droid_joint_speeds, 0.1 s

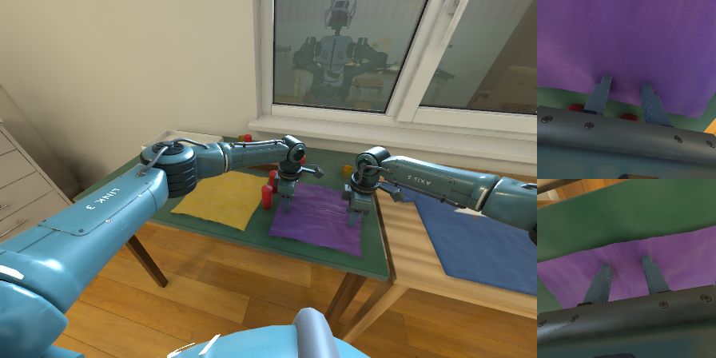R joints 83 28 -98 72 -92 78 -40, 553 -162 13, 0 1 -100, -100 10 0, 42. L joints 83 6 -99 52 91 -78 -49, 572 37 13, 0 -2 -100, -100 9 0, 42. Torso joints 314. Base. Camera 113 16 484, 77 15 -62, 19 -98 0

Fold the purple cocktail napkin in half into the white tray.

[0.00, 0.00, 0.00, 0.00, 0.00, 0.00, 0.00, 0.63, 0.00, 0.00, 0.00, 0.00, 0.00, 0.00, 0.00, 0.62, 0.000, 0.000, 0.000, 0.00]
